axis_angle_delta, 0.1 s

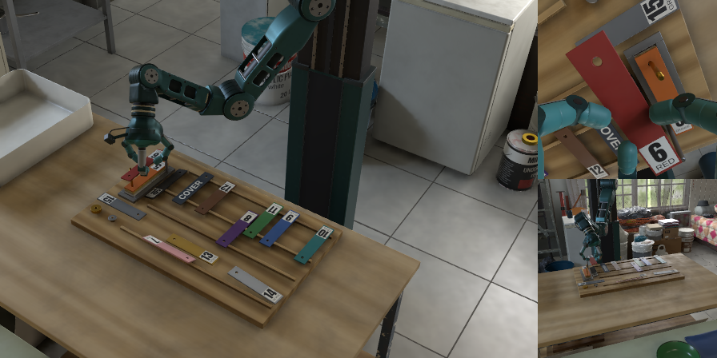R 481 -256 127, 0 1 -100, -90 -44 0, 37, tips 0 -25 135, 26 15 137, -21 12 136. Base. Camera 1652 707 1326, -69 -35 -64, -48 88 3

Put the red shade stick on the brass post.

position: -1.3 -1.1 -0.4; rotation: -0.15 0.98 0.08 0.4; gripper: 2.2; thumb: 0.0 0.1 -0.1; index: -0.6 -0.3 -0.3; middle: 0.2 -0.1 -0.1
